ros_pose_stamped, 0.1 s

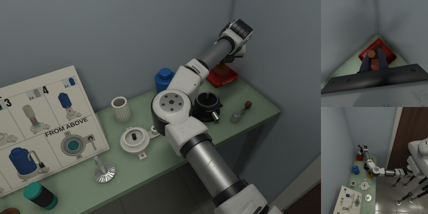R 800 -452 100, 45 -36 -81, -63 -78 -1, 20. Camera 349 152 601, 58 -35 -73, -58 -81 -7
pose: {position: {x: 0.8000, y: -0.4522, z: 0.1004}, orientation: {x: 0.897, y: -0.319, z: 0.288, w: 0.100}}
gripper: {position: 0.0196}

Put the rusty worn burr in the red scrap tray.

pose: {position: {x: 0.7992, y: -0.4522, z: 0.0794}, orientation: {x: 0.897, y: -0.319, z: 0.288, w: 0.100}}
gripper: {position: 0.0000}
